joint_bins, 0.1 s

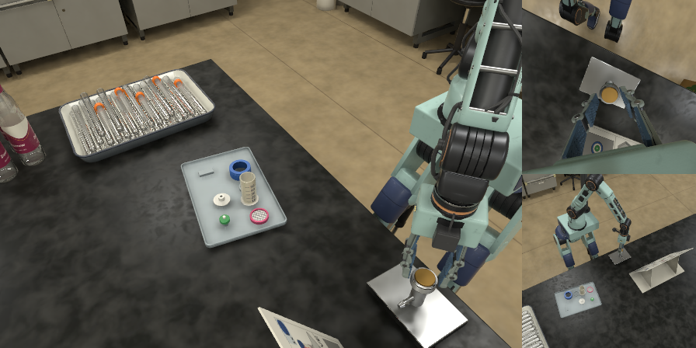R joints -21 21 9 122 -5 37 -3, 373 196 122, -1 0 -100, -60 80 1, 50. Torso joints 345. Base. Camera 812 403 763, -35 -63 -69, -85 53 -5

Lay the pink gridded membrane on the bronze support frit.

130 123 129 127 129 133 125 92 128 128 128 128
